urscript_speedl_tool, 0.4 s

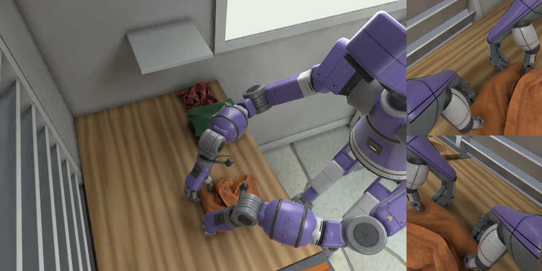R -3 1002 529, 21 98 -2, -77 15 -62, 37, tips 15 21 124, 21 73 125, 4 73 125, -12 73 121. L 49 1003 414, 15 98 16, 99 -16 5, 25, tips 16 -28 123, 21 -68 125, 4 -68 125, -12 -64 121. Base. Camera 1823, 0 78 62, 100 0 0

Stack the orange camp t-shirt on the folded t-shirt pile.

speedl(in_tool([0.000, -0.009, 0.002, 0.00, 0.00, 0.00]), a=5) # right
rq_move(191) # right
set_thumb([0.001, 0.012, 0.001]) # right
set_index([0.000, -0.014, 0.000]) # right
set_middle([0.000, -0.018, 0.000]) # right
set_ring([0.000, -0.018, 0.000]) # right
speedl(in_tool([0.000, 0.009, 0.002, 0.00, 0.00, 0.00]), a=5) # left
rq_move(255) # left
set_thumb([0.013, -0.102, -0.049]) # left
set_index([-0.003, 0.064, -0.024]) # left
set_middle([0.000, 0.039, -0.013]) # left
set_ring([0.000, 0.006, 0.000]) # left
set_base([0.000, 0.000, 0.000])
